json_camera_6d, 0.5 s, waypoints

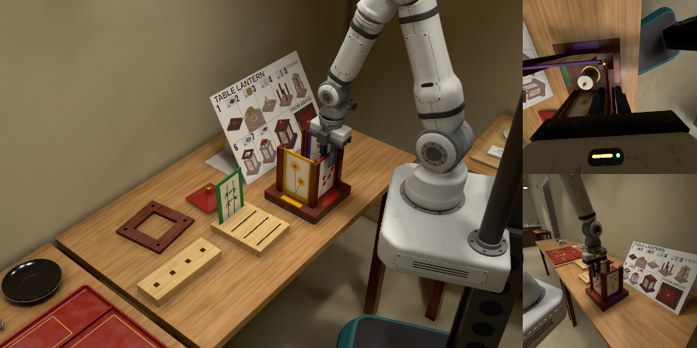R 190 -42 1730, -1 79 61, 77 40 -50, 19. Base. Camera 1193, 0 -79 -61
{"arm": {"position": [0.190, -0.042, 1.730], "rotation": [0.640, -0.467, 0.610, 0.769, 0.398, -0.501], "gripper": 0.019}, "base": [0.000, 0.000, 0.000]}

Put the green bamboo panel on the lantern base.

{"arm": {"position": [0.168, -0.078, 1.700], "rotation": [0.639, -0.464, 0.613, 0.769, 0.387, -0.509], "gripper": 0.024}, "base": [-0.001, 0.000, 0.001]}
